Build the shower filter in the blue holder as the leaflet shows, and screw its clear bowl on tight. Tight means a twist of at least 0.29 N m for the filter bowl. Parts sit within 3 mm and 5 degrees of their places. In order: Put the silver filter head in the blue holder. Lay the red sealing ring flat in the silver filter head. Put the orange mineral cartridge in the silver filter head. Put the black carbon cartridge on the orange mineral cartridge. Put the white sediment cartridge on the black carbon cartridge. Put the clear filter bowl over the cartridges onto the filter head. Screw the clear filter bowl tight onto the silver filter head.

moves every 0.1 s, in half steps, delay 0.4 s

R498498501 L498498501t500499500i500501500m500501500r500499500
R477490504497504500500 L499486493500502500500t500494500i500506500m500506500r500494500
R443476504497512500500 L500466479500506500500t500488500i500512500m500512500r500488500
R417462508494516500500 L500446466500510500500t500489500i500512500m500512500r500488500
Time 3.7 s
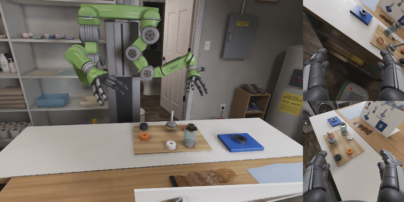C522 R460564423571562467457500410126t518426647i518574647m482574647r482426647e406572504 L576584504516572432422467447126t518574647i518426647m482426647r482574647e495567554

R404456511494518500500 L498434457500512500500t500491500i500511500m500511500r500489500
R401456516494520500500 L497430453500512500500t500494500i500511500m500511500r500489500
R399454518494522500500 L497430453499512498500t500495500i500511500m500511500r500489500
R402454524493522501500 L496436459497510500500t500495500i500511500m500511500r500489500
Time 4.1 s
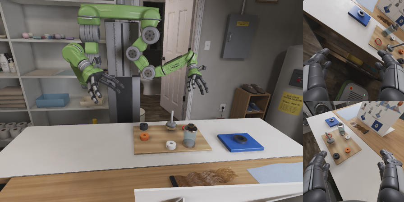C522 R450560423568561460451498413126t518426647i518574647m482574647r482426647e403572506 L576578499513572432420467450110t518563647i518437647m482437647r482563647e499565554

R403452528493522501500 L496446464500508500500t500493500i500510500m500510500r500490500e538484483
R405450534493522501500e469494513 L496464477500506500500t500492500i500504500m500504500r500496500
R406450538494522500500 L498482491t500492500i500504500m500504500r500496500
R407450542494522500500 Lt500502500
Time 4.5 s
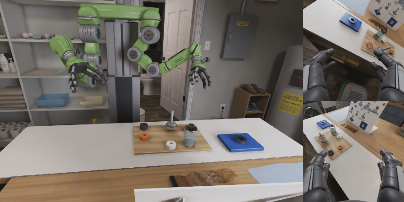C522 R427549427560558446437494423126t518426647i518574647m482574647r482426647e396571510 L576563488507572431416467458088t518555647i518451647m482451647r482549647e507559551

R410450548493522501500 L498498501t500493500i500518498m500518498r500482498
R414448553492524499500 Lt500499500i500501500m500501500r500499500
R416448556492524499500 Lt500495500
R420446560493524501500e474482525
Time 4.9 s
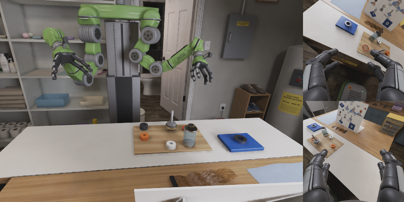C522 R409540433552556436427491433126t518426647i518574647m482574647r482426647e390569514 L575560486506572431415467459077t518548647i518455647m482455647r482545647e511558550

R424446565493524501500e473482523
R428446567493524501500
R434448570493524501500
R442450568494524500500
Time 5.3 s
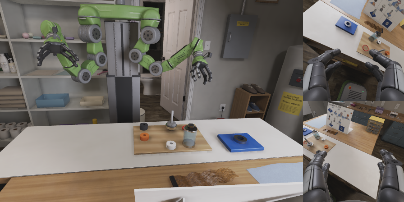C522 R389527446539551423415487449126t518426647i518574647m482574647r482426647e385566520 L575560486506572431415467459071t518545647i518457647m482457647r482543647e511558549

R452454564494522500500
R468468546494514500500
R486484520497506500500
hold
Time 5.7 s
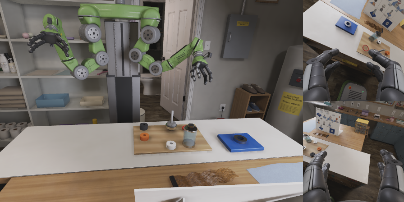C522 R377518458527547416408485463126t518426647i518574647m482574647r482426647e381561527 L575560486506572431415468459072t518545647i518457647m482457647r482543647e511557550

hold
hold
R500500503
L495498494500502500500
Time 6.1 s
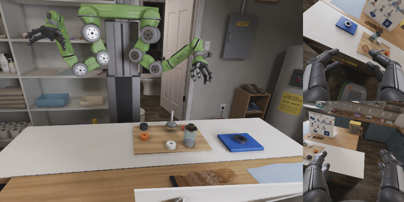C522 R373514464521545413406485469126t518426647i518574647m482574647r482426647e380559530 L575560486506572431415467459072t518545647i518457647m482457647r482543647e511557550

L486500483500506500500
L477502470502510499500
L466502458502512496500
L456502446502514496500
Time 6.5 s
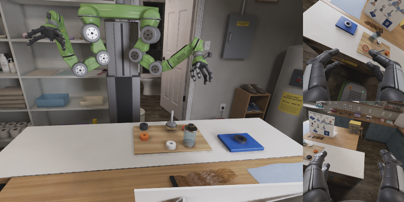C522 R373514464521545413406485469126t518426647i518574647m482574647r482426647e380559530 L575560485505572431414468460072t518545647i518457647m482457647r482543647e511557549

L444502437502518496500
L432502429502522496500
L418502426500524494500e494508484
L405502423500526494500e490510482
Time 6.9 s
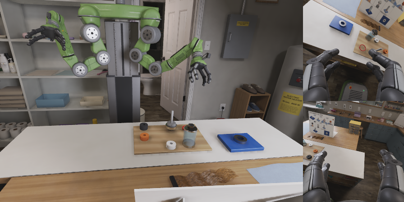C522 R373514464521545413406485469126t518426647i518574647m482574647r482426647e380559530 L567561475500573432410470468072t518544647i518457647m482457647r482543647e510558548

L391502422500528494500e487510482
L377500424499530493500
L365500431498532491500
L353498439497534490500
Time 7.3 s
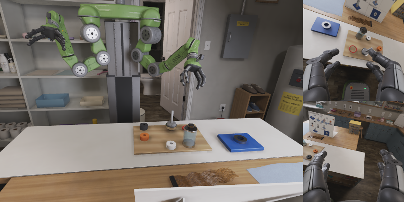C522 R373514464521545413406485469126t518426647i518574647m482574647r482426647e379559530 L551561461493574433405474481072t518544647i518457647m482457647r482543647e509559544

L344498450495534491500
L337496460493536492500
L333494474492536494500
L332494488492534494500
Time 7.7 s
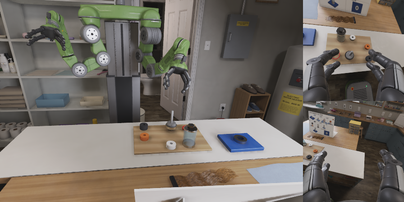C522 R373514463521545413406485469126t518426647i518574647m482574647r482426647e379559530 L523562445483575436402481503072t518544647i518457647m482457647r482543647e505560541

L335494501490534495500
L340492513490534495500
L349490524489532496500
L359490532490530498500
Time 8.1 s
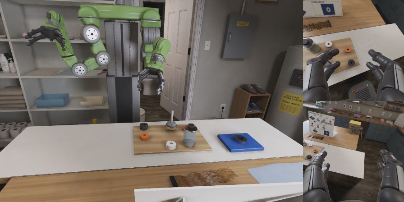C522 R373514463521545413406485469126t518426647i518574647m482574647r482426647e379559530 L488561439473574438405488528072t518544647i518457647m482457647r482543647e500561539

L371490540490528498500
L386490542492526499500
L401490545492522499500
L417492542493520501500
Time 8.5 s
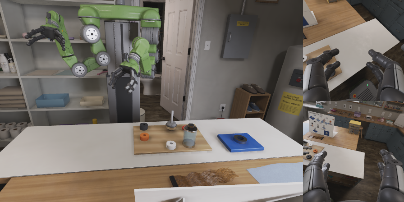C522 R373514463521545413406485469126t518426647i518574647m482574647r482426647e379559530 L456560442462571441413494549072t518544647i518457647m482457647r482543647e495562539

L435494537494516502500
L452494530496512501500
L469494522497508500500
L484496511498504501500
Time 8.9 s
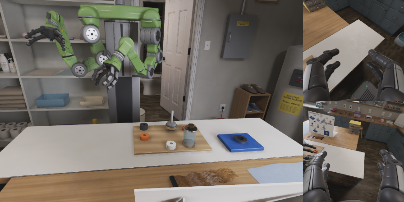C522 R372514463521545413406485469126t518426647i518574647m482574647r482426647e379559530 L432558452453568444423499563072t518544647i518457647m482457647r482543647e491562540

hold
hold
hold
hold
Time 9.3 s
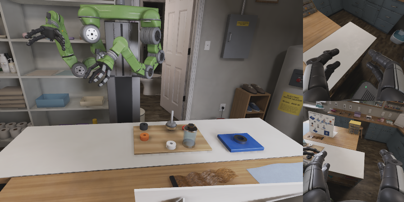C522 R372514463521545413406485469126t518426647i518574647m482574647r482426647e379559530 L426557455450567445426500567072t518544647i518457647m482457647r482543647e490562541

hold
L501498504
L502498506
hold
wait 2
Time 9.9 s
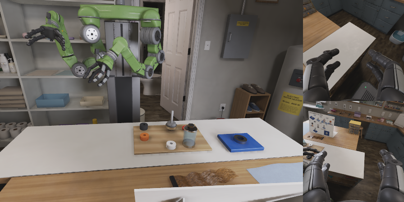C522 R372514463521545413406485469126t518426647i518574647m482574647r482426647e379559530 L426557455450567445426500567072t518544647i518457647m482457647r482543647e490562541

B502504501
B506512505
L506498500 B511523509
B515534514
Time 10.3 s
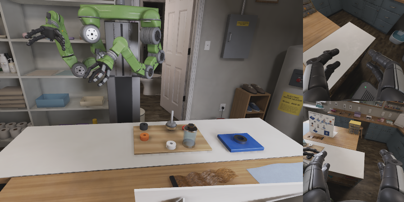C522 R373514463521545413406485469126t518426647i518574647m482574647r482426647e379559530 L426557456450567445426500567072t518544647i518457647m482457647r482543647e490562541

B520544517
B523552520
B526557522
B527560524
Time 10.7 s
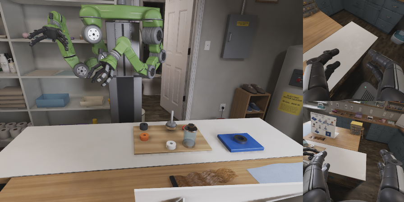C522 R382514460524545414407485467126t518426647i518574647m482574647r482426647e389559525 L436557453452567443424500565072t518544647i518457647m482457647r482543647e500562540

B528561525
B527560524
B525557523
B522551520
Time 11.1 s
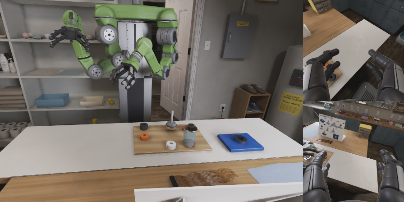C522 R416514448529545415409485461126t518426647i518574647m482574647r482426647e416559514 L470557445455567441420500560072t518544647i518457647m482457647r482543647e526562536

B520543517
B516534514
B511524510
B506512505
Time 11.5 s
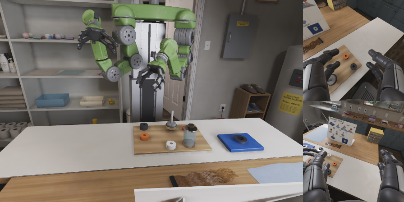C522 R449514438534545418412485455126t518426647i518574647m482574647r482426647e445559505 L503557439459567438416499555072t518544647i518457647m482457647r482543647e553562534

hold
hold
hold
hold
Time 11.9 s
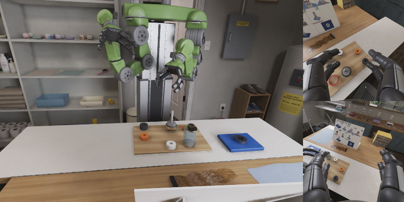C522 R465514435536545419413484453126t518426647i518574647m482574647r482426647e458559501 L519557437461567437415499552072t518544647i518457647m482457647r482543647e565562533

hold
hold
hold
hold
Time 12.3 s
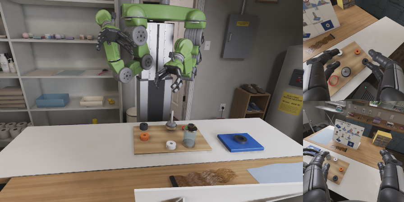C522 R462514435537545419413485453126t518426647i518574647m482574647r482426647e458559501 L517557437461567437415500552072t518544647i518457647m482457647r482543647e565562533

hold
L512506511500494500500
L529516522502486499500
L543536532502480499500
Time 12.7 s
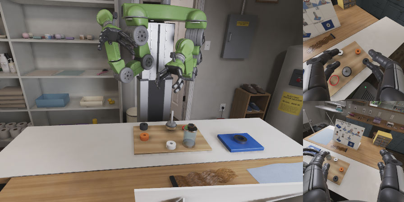C522 R464514435537545419413485452126t518426647i518574647m482574647r482426647e458559501 L518557437461567437415500552072t518544647i518457647m482457647r482543647e565562533

L547552536502476499500
L541570533502478499500
L531578524502484499500
L516572507502490499500
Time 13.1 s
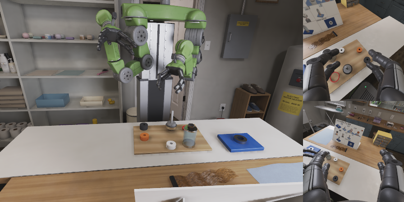C522 R463514435537545419413485452126t518426647i518574647m482574647r482426647e458559501 L523561440467567434411500545072t518544647i518457647m482457647r482543647e567564539

L505558496500492500500
L500532494
L500512500
L501500502
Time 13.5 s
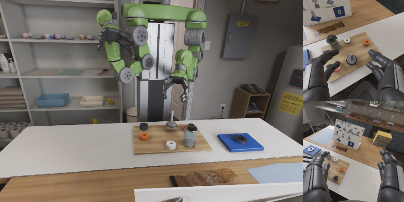C522 R464514435537545419413485452126t518426647i518574647m482574647r482426647e458559501 L530576445476569431406500533072t518544647i518457647m482457647r482543647e572569550

hold
L500502500
L498522491
L496542483
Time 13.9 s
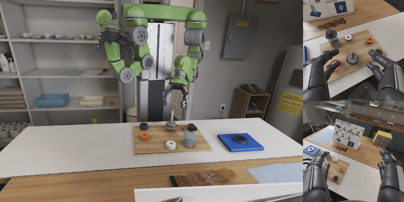C522 R464514435537545419413485452126t518426647i518574647m482574647r482426647e458559501 L530580444477568431405500531072t518544647i518457647m482457647r482543647e573570551

L493556477
L494562474
L493560477
L495554478
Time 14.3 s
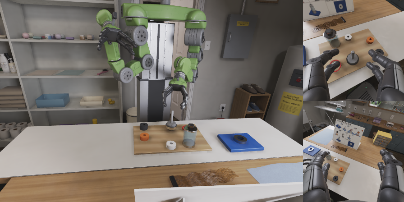C522 R464514435537545419413485453126t518426647i518574647m482574647r482426647e458559501 L529585442477568431405500532072t518544647i518457647m482457647r482543647e572571550

L496544483499502498500
L497536487
L498528491500500500500
L498520494t500498500i500503500m500503500r500497500
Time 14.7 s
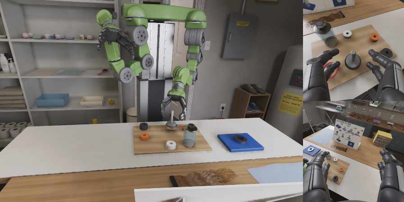C522 R464514435537545419413485453126t518426647i518574647m482574647r482426647e458559501 L528597436477569431405500531072t518544647i518457647m482457647r482543647e571574548

L500512500t500492500i500508500m500508500r500492500
Lt500496500i500502500m500502500r500498500
L500498503500498500500t500493499i500511499m500511499r500489499
Lt500498500i500502500m500502500r500498500
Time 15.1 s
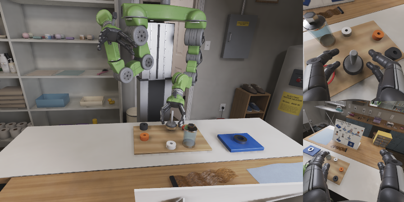C522 R464514435537545419413485453126t518426647i518574647m482574647r482426647e458559501 L527604434477569431405500532071t518544647i518457647m482457647r482543647e571575547

Lt500495500i500505500m500505500r500495500
Lt500494499i500507499m500508499r500492499
Lt500485497i500522495m500523495r500477495
L503496500t500479494i500531490m500533490r500468490
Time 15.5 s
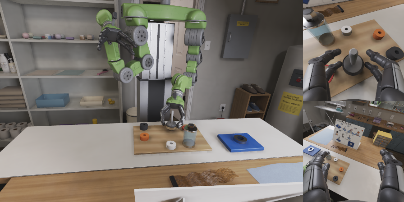C522 R464514435537545419413485453126t518426647i518574647m482574647r482426647e458559501 L527604434478569431405500531055t518537647i518465646m482464647r482536647e571575547

L504480499t500503501i500495501m500502500r500499500
L512462495498500501500i500484504r500499500
L530448485498498501500
L552444474500496500500r500497500
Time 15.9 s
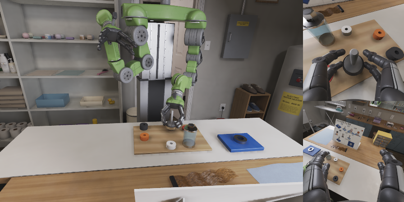C522 R464514435537545419413485452126t518426647i518574647m482574647r482426647e458559501 L527604434478569431405500531024t518523644i518483643m482466647r482534647e571575547

L571454466500492500500r500496499
L584468460500490500500m500503500
L591478456500490500500m500504499r500495499
L595484458499490498500
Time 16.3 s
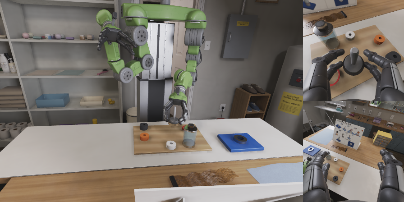C522 R463514435537545419413485452126t518426647i518574647m482574647r482426647e458559501 L533595431478568430405500530048t518533647i518468647m482465647r482536647e570573544

L597486462499490498500m500505499r500495500
L599490468500488500500m500505499r500494500e508500469
L600492472500488500500e511500470
L601492477499490498500m500506499e515498471
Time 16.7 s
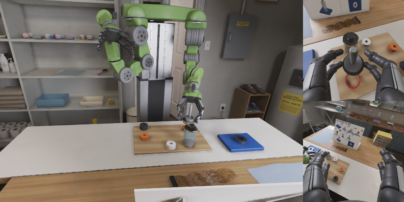C522 R464514435537545419413485452126t518426647i518574647m482574647r482426647e458559501 L551590421483568429403500524050t518533647i518467647m482465647r482535647e570572539

L602494481499490498500r500493499e516496476
L602498487500488500500m500507500e517496477
L602502489500488500500e520496477
L602506489499490498500r500492498e522498476
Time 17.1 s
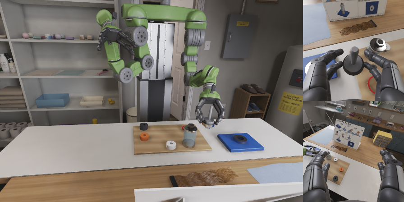C522 R464514435537545419413485452126t518426647i518574647m482574647r482426647e458559501 L572588415488568428401500516050t518533647i518467647m482465647r482535647e572571532

L593516492499490498500m500508499
L578524496500490500500
L551534498m500509498
L527536501r500492499
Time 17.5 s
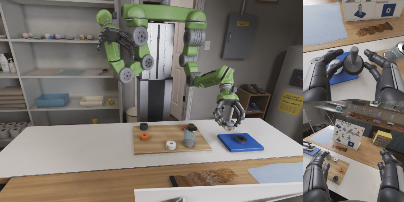C522 R464514435537545419413485452126t518426647i518574647m482574647r482426647e458559501 L594589412493568427400500509050t518533647i518467647m482465647r482535647e577571527

L510522502500498497500m500509498
Lm500509498r500491499
Lm500509498
Lm500510498
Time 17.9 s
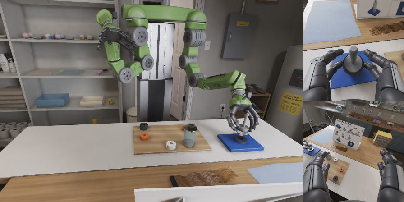C522 R464514435537545419413485452126t518426647i518574647m482574647r482426647e458559501 L606596411496568427400499505050t518533647i518467647m482465647r482534647e580572525

Lr500490498
Lr500489498
L498502501497502500500
L496504501493506501500
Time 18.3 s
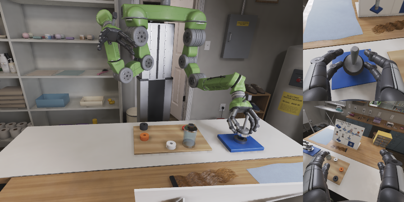C522 R464514435537545419413485453126t518426647i518574647m482574647r482426647e458559501 L606597411497568427400500505050t518533647i518467647m482466646r482535647e579572526

L494506502491508502500m500510498r500488498
L497508503493508504500
L500510503m500511498
L500510503497502500500r500487498
L500510503
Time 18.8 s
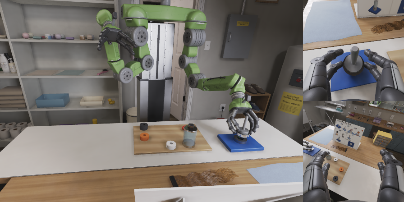C522 R464514435537545419413485452126t518426647i518574647m482574647r482426647e458559501 L606598410494566425400500508050t518533647i518467647m482466646r482535647e579573527

L500510503500500500500
L501510502
L501508502m500512498r500487497
L500506503r500486497
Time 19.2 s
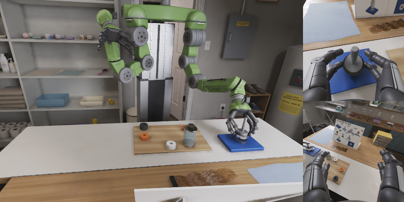C522 R464514435537545419413485452126t518426647i518574647m482574647r482426647e458559501 L605600410492564424401500510050t518533647i518467647m482466646r482534647e579574528

hold
hold
hold
Lm500513498r500486497
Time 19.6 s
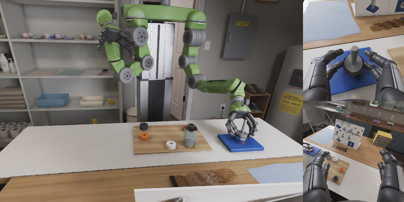C522 R464514435537545419413485453126t518426647i518574647m482574647r482426647e458559501 L605602410492564424401499510050t518533647i518467647m482466646r482534647e579574528

Lt500503500i500497500m500510499r500489498
Lt500509500i500491500m500504499r500495499
Lt500514500i500486500m500496500r500502500
Lt500514500i500485500m500490500r500509500
Lm500488500r500511500
Lm500488500r500513500
Lt500502500m500492500r500509500
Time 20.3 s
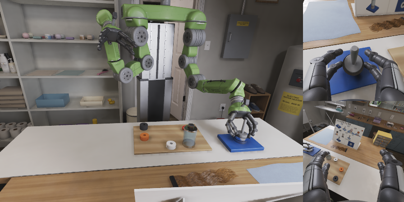C522 R464514435537545419413485452126t518426647i518574647m482574647r482426647e458559501 L605602411492564424401499510060t518538647i518463647m482465647r482534647e579574528

Lr500506500
hold
hold
L501478502
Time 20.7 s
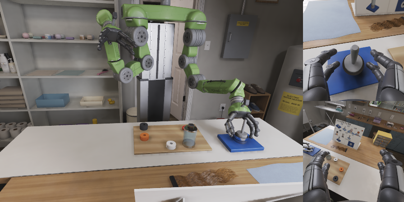C522 R464514435537545419413485452126t518426647i518574647m482574647r482426647e458559501 L605602411492564424401499510083t518550647i518450647m482453647r482546647e579574528

L501456502
L500430500
L497416503
L490404506
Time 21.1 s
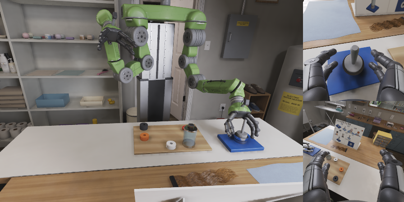C522 R464514435537545419413485453126t518426647i518574647m482574647r482426647e458559501 L605601411492564424401499510084t518551647i518450647m482450647r482550647e579574528

L476406512497502500500
L449426523496506501500
L424448534496508501500t500495500i500503500m500502500r500497500
L410470540496508501500t500493500i500505500m500504500r500495500
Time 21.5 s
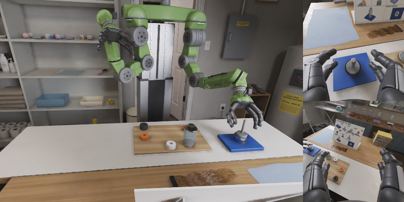C522 R464514435537545419413485453126t518426647i518574647m482574647r482426647e458559501 L605584411492564424401500510084t518551647i518450647m482450647r482550647e580570525

L406484544494510502500
L407500548494510502500t500498500i500505500m500505500r500495500
L409512554493510501500m500504500
L413524556493510501500
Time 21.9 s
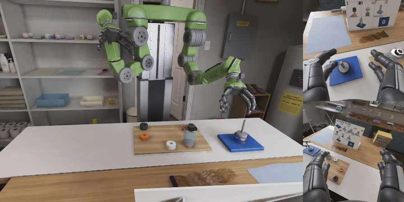C522 R464514435537545419413485453126t518426647i518574647m482574647r482426647e458559501 L588572418488561422401500515076t518545647i518453647m482452647r482547647e576568531

L419534559494510502500t500499500
L424544559494510502500t500496499i500508499m500508499r500492499
L430552557494510502500t500499500i500501500m500501500r500499500
L437562549494508502500i500499500r500501500
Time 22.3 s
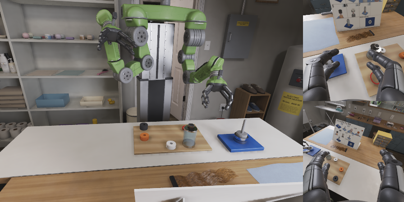C522 R464514435537545419413485452126t518426647i518574647m482574647r482426647e458559501 L571574427483558420402500520072t518545647i518456647m482456647r482544647e571571546

L446566538496506501500t500501500
L463564518496506501500m500498500
L479554503
L490532498
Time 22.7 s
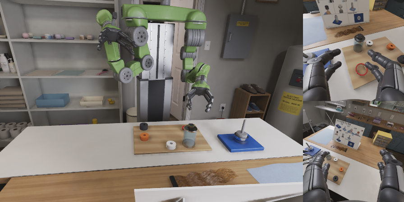C522 R464514435537545419413485452126t518426647i518574647m482574647r482426647e458559501 L556585438478554419403500526068t518543647i518459646m482459647r482541646e571573563

hold
hold
hold
L498514494
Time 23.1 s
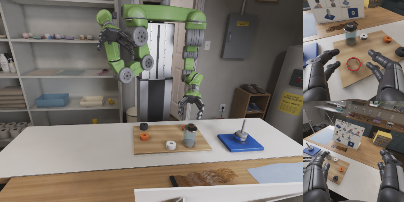C522 R464514435537545419413485452126t518426647i518574647m482574647r482426647e458559501 L550596440476553419404500528070t518543646i518457646m482457647r482543647e572574567

L495528485
L496536483
L497534484501502502500
L497530487
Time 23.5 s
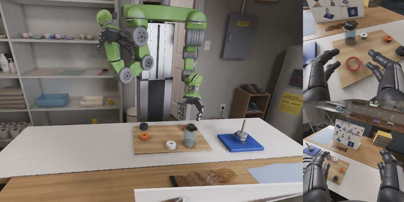C522 R464514435537545419413485453126t518426647i518574647m482574647r482426647e458559501 L550598439476553419404500529070t518543646i518457646m482457647r482543646e572574567

L497526490
L498520494
L499516498t500497500i500503500m500503500r500497500
L500508500t500491500i500505500m500508500r500495500
